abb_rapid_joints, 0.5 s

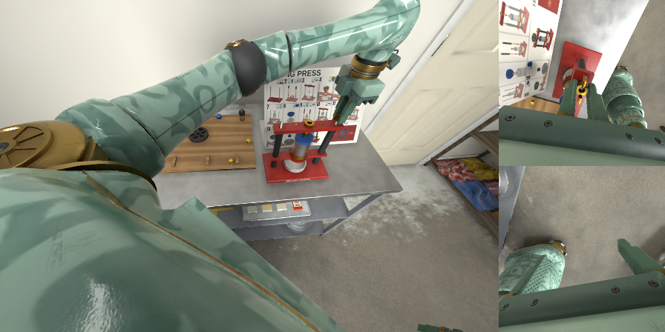R joints 21 68 -48 94 83 -72 43, 351 -449 722, 0 0 -100, 0 -100 0, 110. L joints 94 11 -73 57 123 -127 49, 600 99 1046, 0 -1 -100, -64 -77 1, 17. Torso joints 332. Base. Head 40 55. Camera 124 46 1358, 44 37 -82, 64 -77 0
T_ROB_R: MoveAbsJ [20.6,67.6,-47.7,93.9,82.7,-72.1,43.0], vmax, fine, tool0;
T_ROB_R: g_MoveTo 110.0;
T_ROB_L: MoveAbsJ [93.8,11.3,-73.1,56.8,123.4,-126.7,49.2], vmax, fine, tool0;
T_ROB_L: g_MoveTo 16.8;
Set_torso [332.2];
Set_base [0.0,0.0,0.0];
Set_head [39.8,54.7];

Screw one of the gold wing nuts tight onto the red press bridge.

T_ROB_R: MoveAbsJ [20.6,67.5,-47.7,93.7,82.7,-72.2,43.0], vmax, fine, tool0;
T_ROB_L: MoveAbsJ [92.6,11.2,-73.0,56.5,121.7,-125.5,48.1], vmax, fine, tool0;
T_ROB_L: g_MoveTo 6.6;
Set_base [-0.1,0.1,0.0];
